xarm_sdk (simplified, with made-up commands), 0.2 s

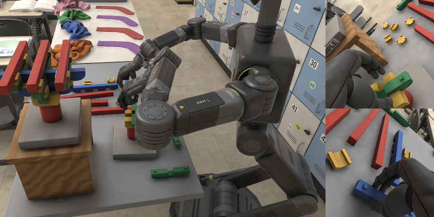R 552 -165 832, 0 0 -100, 95 30 0, 16, tips 15 30 124, 24 61 125, 6 62 125, -10 40 65, -21 39 58. L 427 143 964, 3 2 -100, -96 -27 -4, 44, tips 15 -17 125, 24 -76 126, 6 -76 126, -10 -40 61, -21 -39 55. Base. Camera 187 936 1571, 13 -79 -60, -98 -20 5
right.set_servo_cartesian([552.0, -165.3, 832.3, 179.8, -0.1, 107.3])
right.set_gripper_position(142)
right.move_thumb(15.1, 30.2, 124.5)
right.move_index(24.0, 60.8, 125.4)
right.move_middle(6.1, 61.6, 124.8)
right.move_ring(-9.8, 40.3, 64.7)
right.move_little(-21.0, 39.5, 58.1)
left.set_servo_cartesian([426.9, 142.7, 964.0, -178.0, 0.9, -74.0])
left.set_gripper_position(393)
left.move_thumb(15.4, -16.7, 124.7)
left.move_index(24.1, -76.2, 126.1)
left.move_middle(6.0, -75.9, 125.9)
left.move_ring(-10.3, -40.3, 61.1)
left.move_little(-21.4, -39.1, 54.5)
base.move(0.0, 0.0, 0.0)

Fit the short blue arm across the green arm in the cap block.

right.set_servo_cartesian([551.5, -165.4, 832.2, 179.8, -0.1, 107.3])
right.set_gripper_position(3)
right.move_thumb(16.1, 44.2, 120.5)
right.move_index(23.1, 54.0, 122.8)
right.move_middle(6.0, 55.8, 123.0)
right.move_ring(-9.8, 40.3, 61.7)
right.move_little(-21.0, 39.5, 55.1)
left.set_servo_cartesian([418.3, 175.4, 980.0, -178.3, 0.6, -74.1])
left.set_gripper_position(509)
left.move_thumb(15.4, -10.9, 124.6)
left.move_index(24.1, -83.2, 125.1)
left.move_middle(5.9, -82.9, 125.8)
left.move_ring(-10.4, -40.3, 62.4)
left.move_little(-21.8, -39.3, 56.0)
